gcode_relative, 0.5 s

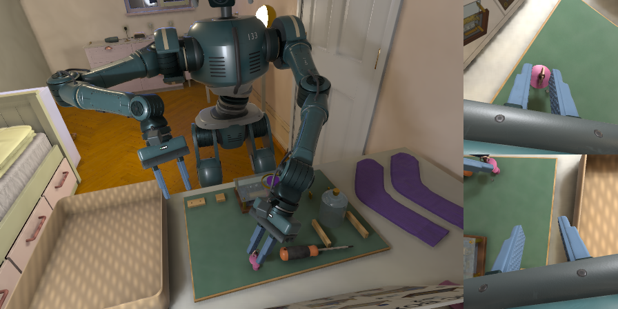R 488 -249 183, 47 15 -87, 29 -96 -1, 44. L 630 -92 63, 21 -51 -83, -93 -38 0, 23. Base. Camera 993 -201 590, -82 15 -55, 23 97 -7

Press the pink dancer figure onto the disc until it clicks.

T2 G91 G1 X0.2 Y0.5 Z-0.5 A0.3 B0.1 C-0.3 S0.3
